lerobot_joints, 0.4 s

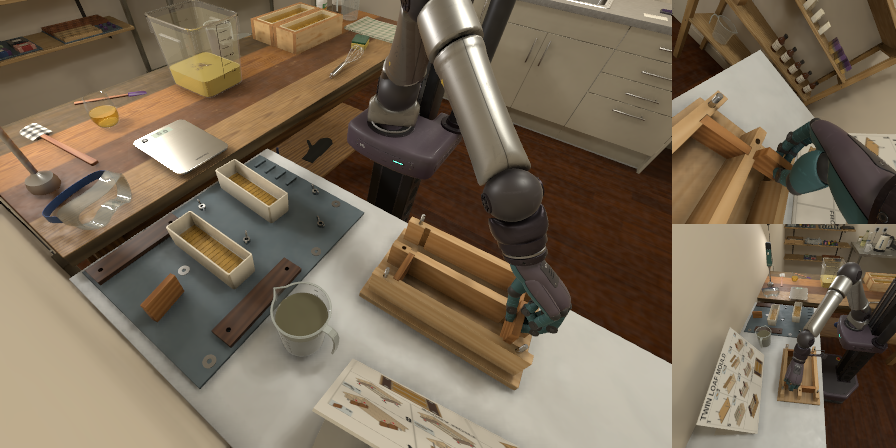R joints -29 39 25 86 8 22 -57, 448 482 108, 23 2 -97, 1 100 2, 7, tips 14 35 125, 24 57 125, 6 58 125, -10 43 56, -22 42 51. Torso joints 662. Base. Camera 848 344 625, -55 -35 -76, -59 81 5
{"j1.pos": -29.2, "j2.pos": 38.9, "j3.pos": 24.6, "j4.pos": 85.6, "j5.pos": 8.4, "j6.pos": 22.0, "j7.pos": -56.9, "grip.pos": 7, "thumb_x.pos": 14.1, "thumb_y.pos": 35.0, "thumb_z.pos": 124.5, "index_x.pos": 23.8, "index_y.pos": 56.5, "index_z.pos": 125.3, "middle_x.pos": 6.1, "middle_y.pos": 57.9, "middle_z.pos": 125.0, "ring_x.pos": -10.5, "ring_y.pos": 42.9, "ring_z.pos": 55.8, "little_x.pos": -22.2, "little_y.pos": 42.0, "little_z.pos": 50.8, "t1.pos": 661.8, "forward.pos": 0.0, "left.pos": 0.0, "turn_left.pos": 0.0}

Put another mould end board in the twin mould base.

{"j1.pos": -28.7, "j2.pos": 42.2, "j3.pos": 25.2, "j4.pos": 86.8, "j5.pos": 8.0, "j6.pos": 17.8, "j7.pos": -58.3, "grip.pos": 0, "thumb_x.pos": 16.0, "thumb_y.pos": 50.3, "thumb_z.pos": 119.4, "index_x.pos": 22.1, "index_y.pos": 48.3, "index_z.pos": 122.3, "middle_x.pos": 6.1, "middle_y.pos": 52.0, "middle_z.pos": 122.2, "ring_x.pos": -10.7, "ring_y.pos": 43.1, "ring_z.pos": 55.7, "little_x.pos": -21.8, "little_y.pos": 42.0, "little_z.pos": 50.6, "t1.pos": 661.9, "forward.pos": 0.0, "left.pos": 0.0, "turn_left.pos": 0.0}
